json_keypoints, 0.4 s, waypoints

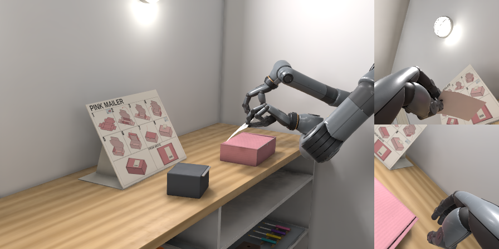R 664 -153 1002, 1 4 -100, 98 21 2, 24, tips 16 26 124, 25 67 125, 6 67 125, -14 67 121. L 542 164 1033, 76 43 -49, -43 -24 -87, 0, tips 16 -39 123, 24 -52 124, 6 -53 125, -14 -43 56. Base. Camera -142 1747 1406, 50 -84 -22, -85 -52 2
{"right": {"points": [662.5, -157.2, 1121.8, 642.4, -157.2, 1001.5, 685.7, -148.0, 1002.4], "thumb": [16.4, 26.2, 123.6], "index": [25.3, 67.2, 124.9], "middle": [5.6, 66.8, 124.5], "ring": [-14.4, 67.3, 120.8]}, "left": {"points": [450.6, 112.7, 1091.2, 537.5, 161.8, 1023.9, 546.1, 166.5, 1041.3], "thumb": [16.3, -39.2, 123.1], "index": [23.9, -51.9, 124.4], "middle": [5.6, -52.9, 124.9], "ring": [-13.6, -43.0, 56.3]}, "base": [0.0, 0.0, 0.000]}

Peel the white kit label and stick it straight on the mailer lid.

{"right": {"points": [672.9, -125.0, 1128.3, 649.9, -146.7, 1010.4, 685.1, -119.9, 1007.0], "thumb": [16.6, 26.1, 123.6], "index": [25.1, 67.3, 124.9], "ring": [-14.1, 66.9, 120.7]}, "left": {"points": [469.6, 8.5, 1089.2, 561.2, 53.7, 1025.4, 569.6, 57.6, 1043.5], "thumb": [17.3, -45.0, 121.3], "index": [24.0, -47.6, 122.8], "middle": [5.6, -50.6, 123.7], "ring": [-13.5, -43.0, 56.2]}}
